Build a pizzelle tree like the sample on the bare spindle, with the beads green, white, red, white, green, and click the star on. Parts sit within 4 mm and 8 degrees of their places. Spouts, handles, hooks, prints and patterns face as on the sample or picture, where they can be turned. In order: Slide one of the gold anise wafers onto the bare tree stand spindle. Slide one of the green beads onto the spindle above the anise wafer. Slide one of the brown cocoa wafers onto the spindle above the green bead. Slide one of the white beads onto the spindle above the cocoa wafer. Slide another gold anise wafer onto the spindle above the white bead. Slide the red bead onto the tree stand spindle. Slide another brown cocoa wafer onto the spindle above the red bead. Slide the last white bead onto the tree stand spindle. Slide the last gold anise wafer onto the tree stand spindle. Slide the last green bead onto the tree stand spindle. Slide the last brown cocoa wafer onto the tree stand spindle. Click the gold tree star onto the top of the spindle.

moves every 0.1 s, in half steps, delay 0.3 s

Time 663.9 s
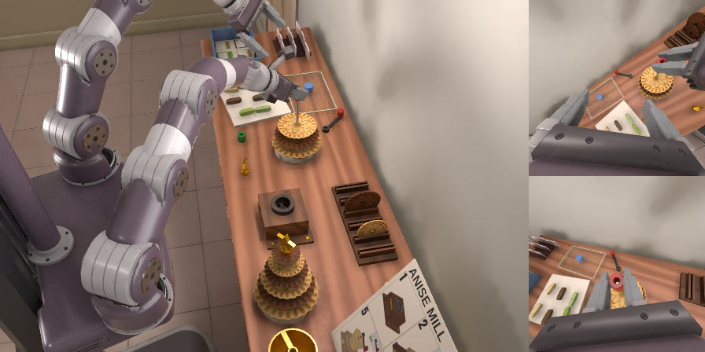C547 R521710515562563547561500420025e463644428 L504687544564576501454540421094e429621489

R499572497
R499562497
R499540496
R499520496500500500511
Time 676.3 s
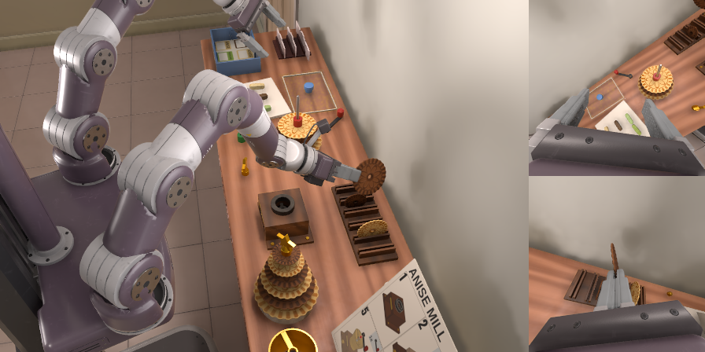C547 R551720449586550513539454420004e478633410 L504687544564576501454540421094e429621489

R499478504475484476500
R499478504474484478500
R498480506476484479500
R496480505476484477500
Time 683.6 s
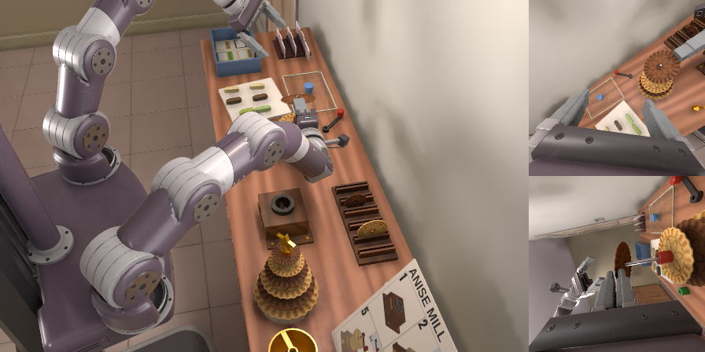C547 R519710504488501599500600499008e493658413 L504687544564576501454540421094e429621489

hold
hold
hold
R497496497500500500508
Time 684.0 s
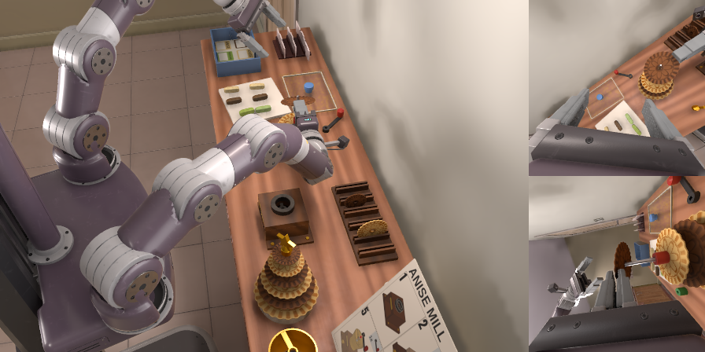C547 R519711504488501599500600499008e493659413 L504687544564576501454540421094e429621489

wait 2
R499498496
hold
R501504498492500497500
R500512500484500498500
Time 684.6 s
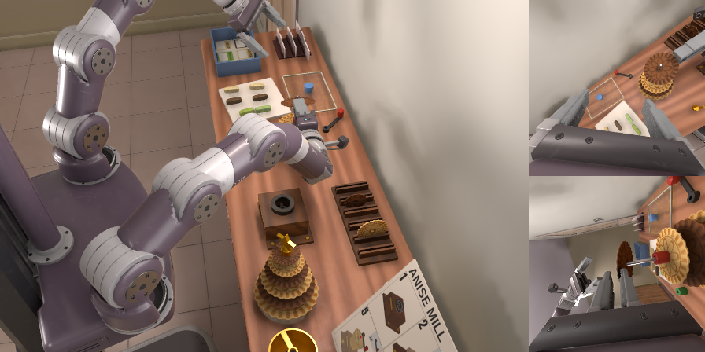C547 R518711504488501599500600499016e493659413 L504687544564576501454540421094e429621489

R499520502473500497500
R499526502465500496500
R502528501463500495500
R500530500462500495500
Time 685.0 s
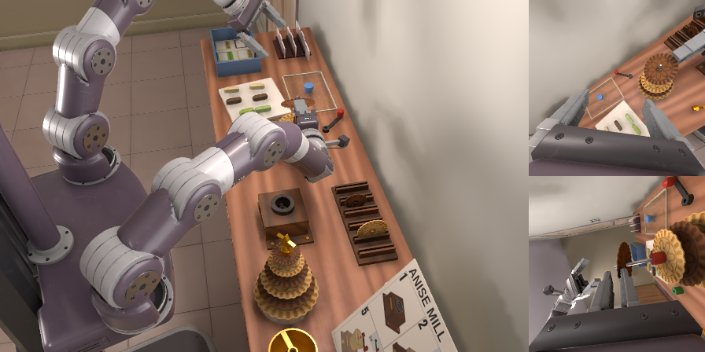C547 R519713504488507599501600493016e493658413 L504687544564576501454540421094e429621489

R500530500462500495500
R500530500463500495500
R502534501476500496500
R503536499490500499500
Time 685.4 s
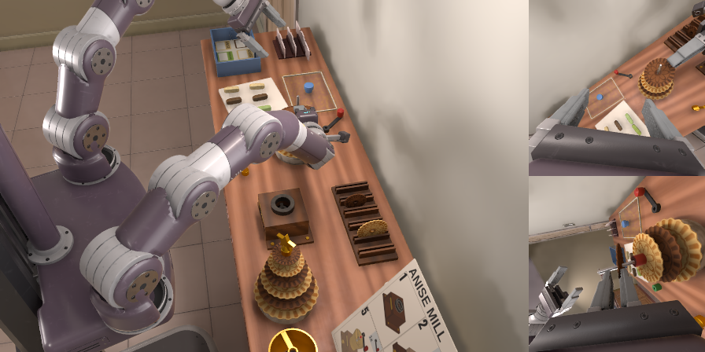C547 R519720505488537592504593464016e490652414 L504687544564576501454540421094e429621489

R501530496496500499500
R501518496
hold
R497500497
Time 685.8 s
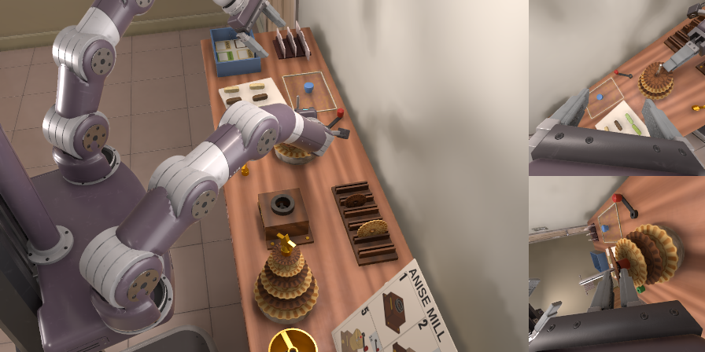C547 R520728506489550586506587450016e490655415 L504687544564576501454540421094e429621489

hold
hold
R502498484 Le500512500
R503494469
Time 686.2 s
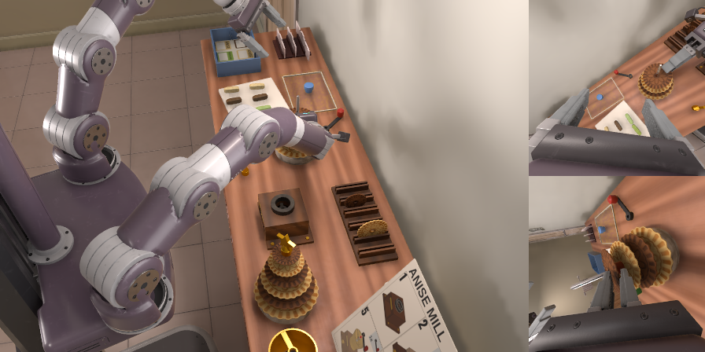C547 R520730506489551586507586450016e490656416 L504687544564576501454540421094e429621489

R504478459503502503500
R505460457504504508500
R501456468507510517500
R501454485510516527526
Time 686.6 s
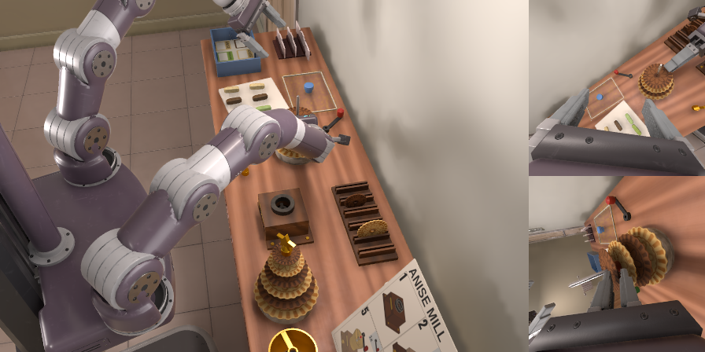C547 R520730503489551586507586450016e491654414 L504688544564576501454540421094e429623489

R499458496513518530500
R501462498513518530500
R501466496513518530500
R501466496515516531500
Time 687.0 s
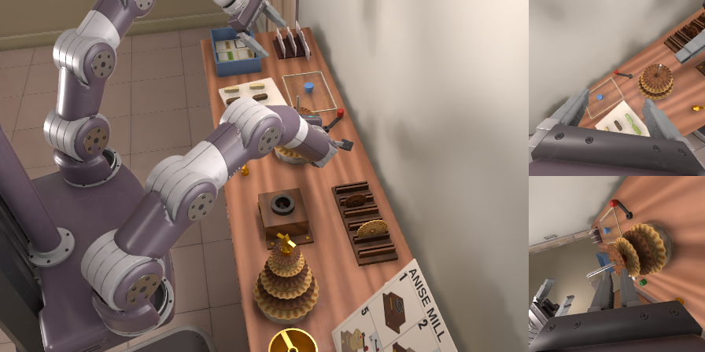C547 R521721497490545589492589454021e491647410 L504687544564576501454540421094e429622489

R501468496515516531500
R502470494515516531500
R501470492515516531500
R501474492515516531500
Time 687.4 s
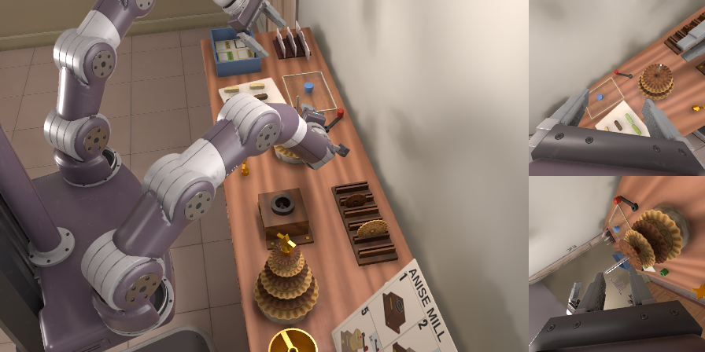C547 R521714497494534594466588466042e491644408 L504687544564576501454540421094e429622489

R503474491517516529500
R502476488517516529500
R502478488517516529500
R502478488517516529500
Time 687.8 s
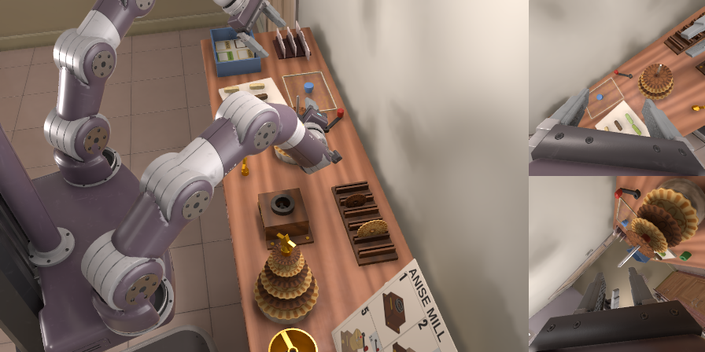C547 R522708496499523597443580481042e490642407 L504687544564576501454540421094e429622489

R503482486517514529500
R503482484517514529500
R504484482520514528500
R504484482520514528500
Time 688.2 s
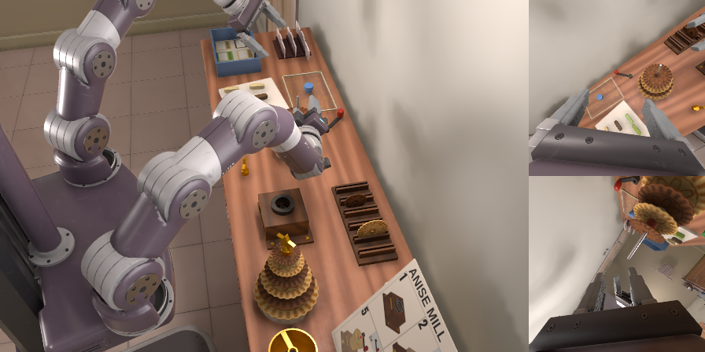C547 R523703493508510599423564500042e489641407 L504687544564576501454540421094e429622489

R502488482520514528500
R503488480520514528500
R504490478520514528500
R504490478522514527500
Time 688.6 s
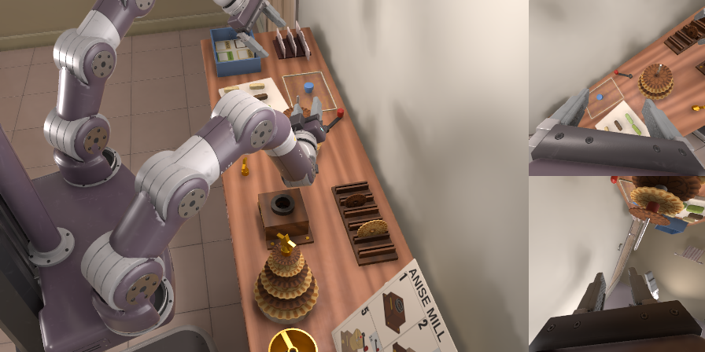C547 R524700491517500599413547515042e488641407 L504687544564576501454540421094e429622489

R504494476522514527500
R505496474522512527500
R506496472522512527500
R506500472522514527500
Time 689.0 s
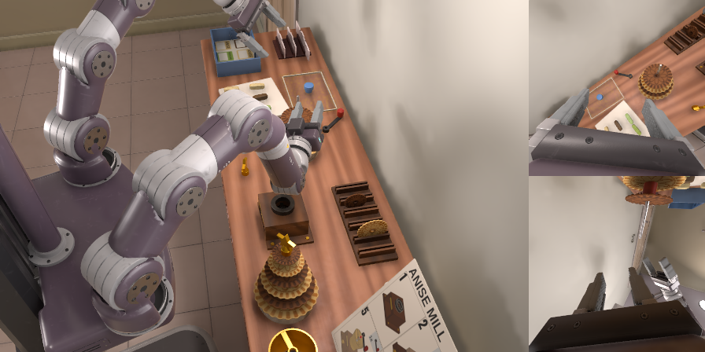C547 R525698487528490595408524530042e487642408 L504687544564576501454540421094e429622489

R506500470525514526500
R505502468525514526500
R503504467525512526500
R505504468525512524500
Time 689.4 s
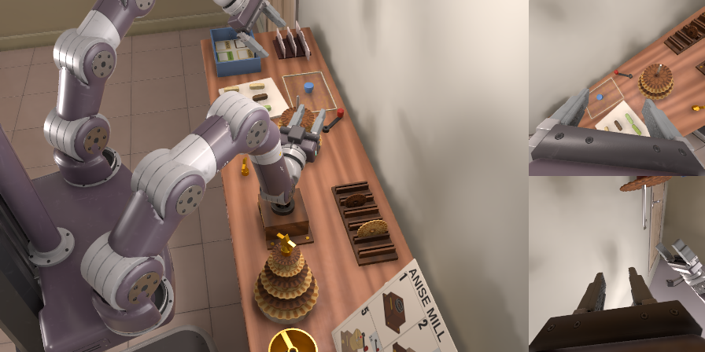C547 R526698481540482590409499541042e486644410 L504687544564576501454540421094e429622489

R506506466525514524500
R506508464525514524500
R507510462525514524500
R505512462525514524500
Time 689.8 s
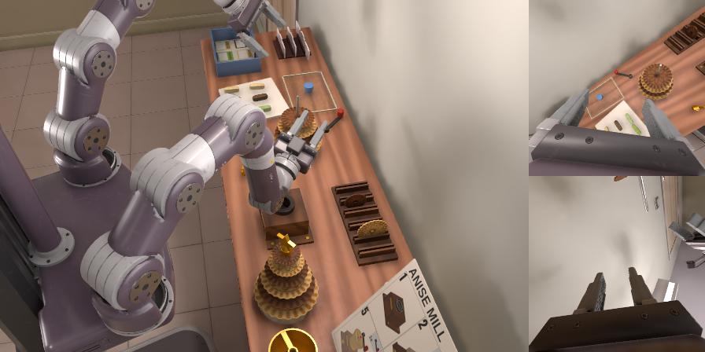C547 R527699475553475581416474547042e484647412 L504687544564576501454540421094e429622489

R505512462528514523500
R507514462528514523500
R509514463527512520500
R509512463529514521500
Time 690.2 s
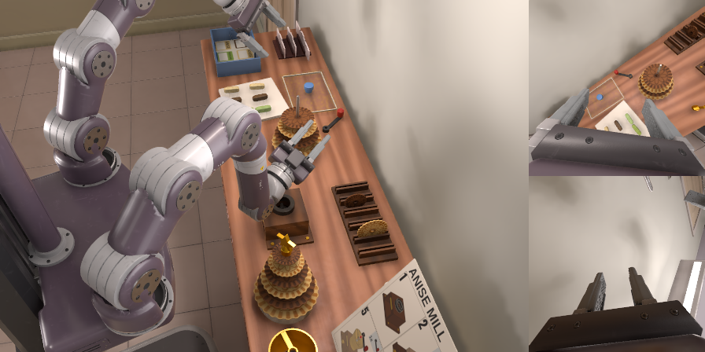C547 R529702467566472570428450548042e482650415 L504687544564576501454540421094e429622489

R510512461529514521500
R512514462529514521500
R512514462529514521500
R511514464529514519500
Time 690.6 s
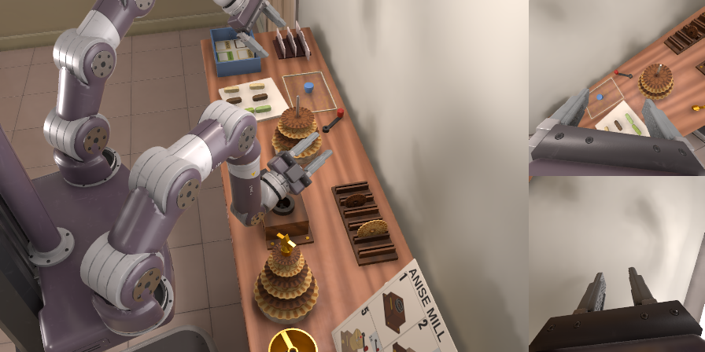C547 R531705458578470555444427540042e479655418 L504687544564576501454540421094e429622489

R513514464529516519500
R513516464529516519500
R513516464530514517500
R513516462530514517500
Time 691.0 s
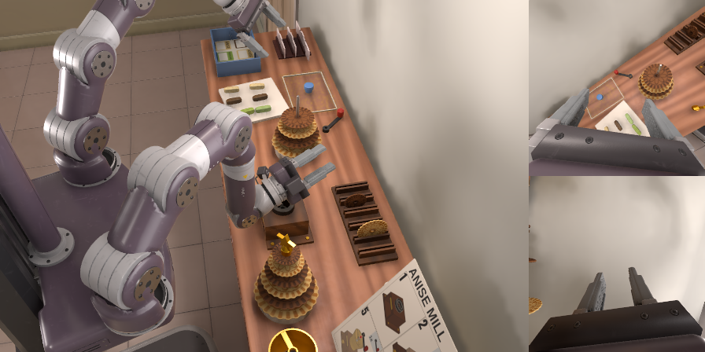C547 R534708452586472543458414529042e478656419 L504687544564576501454540421094e429622489

R513514462530516517500
R513514464530516517500
R515516465531516515500
R515516465531516515500
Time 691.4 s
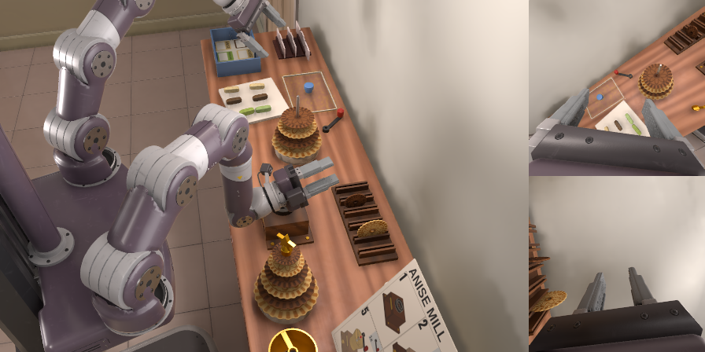C547 R537712444593477527473405513042e476658420 L504687544564576501454540421094e429622489

R515516465531516515500
R515516465531516515500
R515516465531518513500e507496505 Le501504503
R515516465531518513500
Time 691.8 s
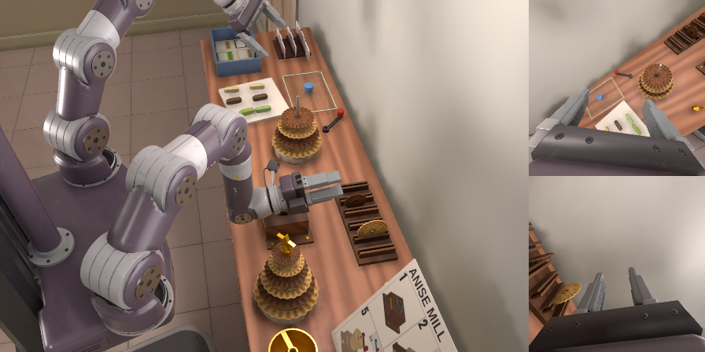C547 R540716437598484511484402493042e476658420 L504687544564576501454540421094e429622489

R516518467529518513500
R516518467530518511500
R515518465532518511500
R514516467533518510500
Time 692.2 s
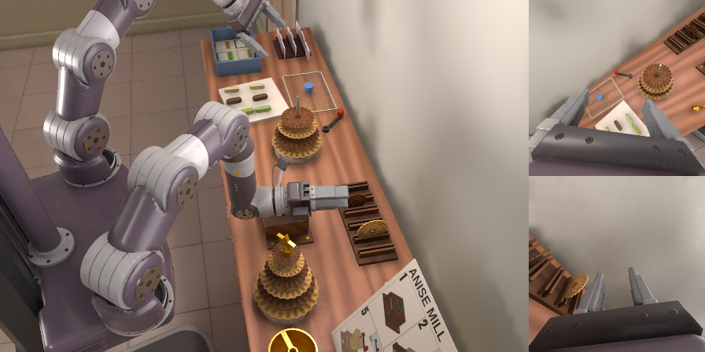C547 R543720430600493496492405471042e477656420 L504688544564577501454540421094e429623489

R515516469531518509500
R515516469531518509500
R515516469531520509500
R515516469531520509500
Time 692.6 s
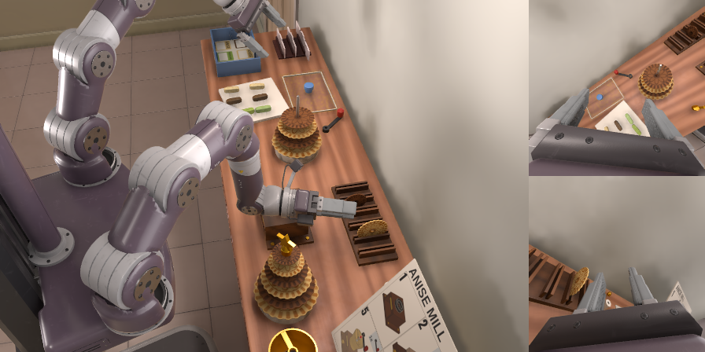C547 R547725422598505480494415448042e479655418 L504687544564576501454540421094e429623489

R515516469531520507500
R515518469531520507500
R517518470530522506500
R514516471530522506500
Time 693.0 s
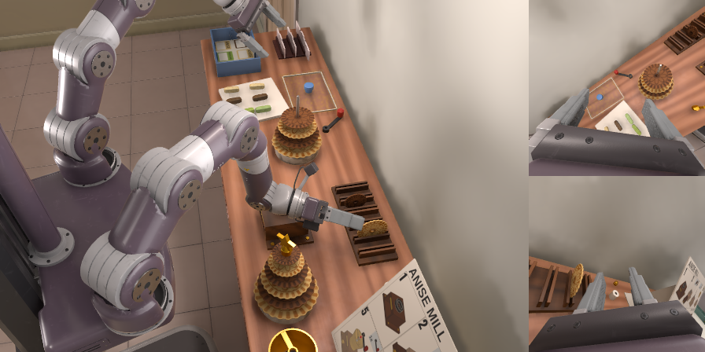C547 R551728417594515470491427432042e482654416 L504687544564576501454540421094e429623489

R514516471530522504500
R514516473530522504500
R514518473530522504500
R516516474531524503500
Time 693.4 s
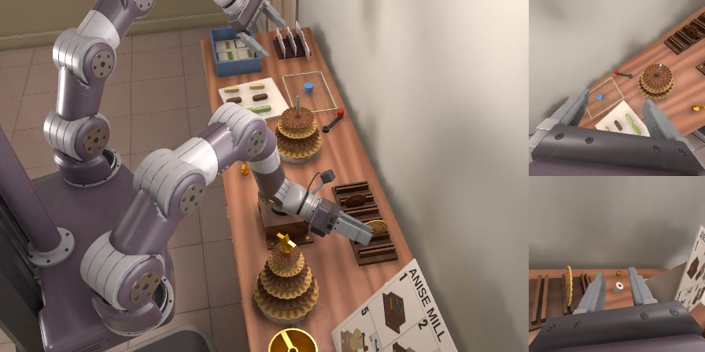C547 R554732411588528460481443420042e485653413 L504687544564576501454540421094e429623489

R516516472529524502500
R516516474527524501500
R516516474527524501500
R515516476529524502500
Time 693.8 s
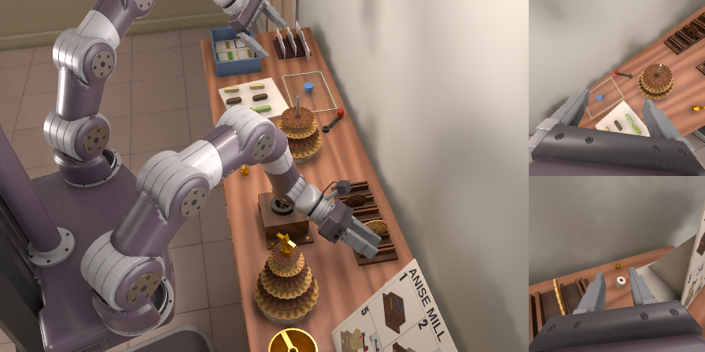C547 R558737405578541453466465413042e490652409 L504687544564576501454540421094e429623489

R515518476529526502500
R514518478525524500500
R508512484515514501500
hold
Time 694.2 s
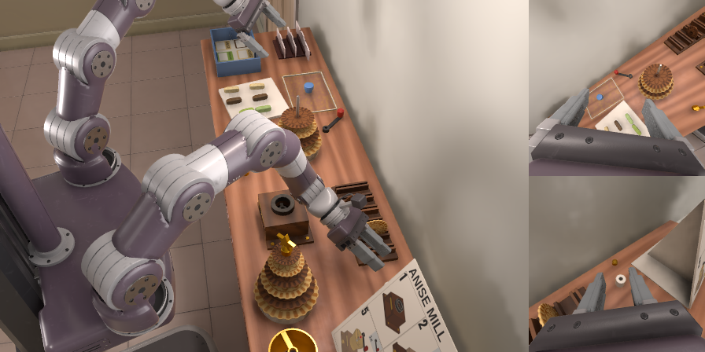C547 R562740401570551449452480415042e493652406 L504687544564576501454540421094e429623489

hold
hold
R507514487511512500500
R514530478522522499500
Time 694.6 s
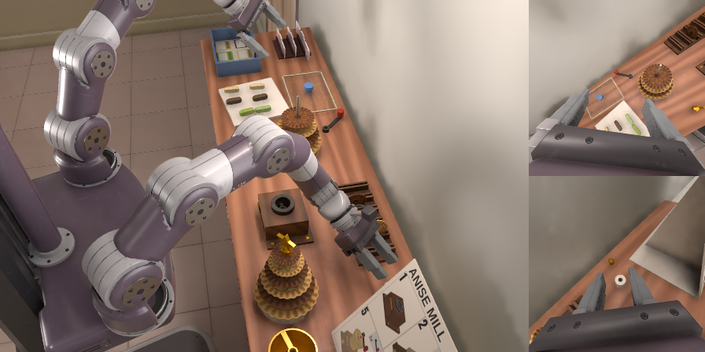C547 R564743398563557448442490419042e496652404 L504687544564576501454540421094e429623489

R516536480518518498500
R509532486511510500500
R503516492
hold
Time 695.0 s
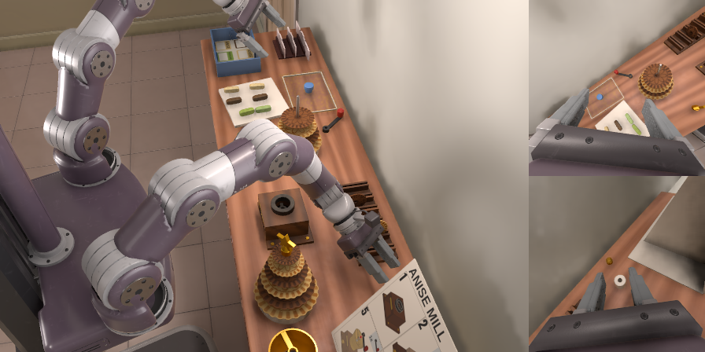C547 R565746396559561447436496423042e498654402 L504687544564576501454540421094e429623489

R497500497500500500500
hold
hold
R499506496
